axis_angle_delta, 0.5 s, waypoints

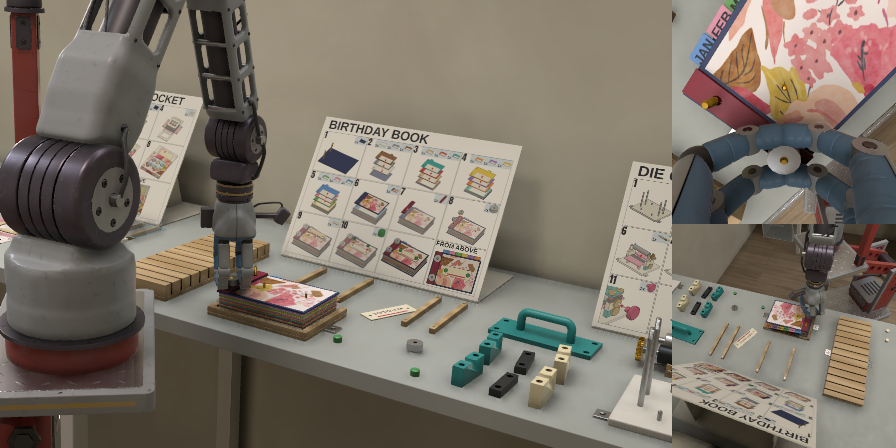R 511 321 45, 1 0 -100, 2 -100 0, 0, tips 18 -4 130, 18 4 130, -18 5 131, -18 -4 130. Base. Camera 376 -1099 557, 20 94 -27, 98 -19 6

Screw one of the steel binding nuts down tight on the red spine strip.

position: 0.0 0.0 -0.1; rotation: 0.01 0.01 -1.00 18.6; thumb: 0.0 1.0 -0.7; index: 0.0 -1.5 -1.0; middle: 0.0 -1.6 -1.1; ring: 0.0 1.5 -1.0
base: 0.0 0.0 0.0
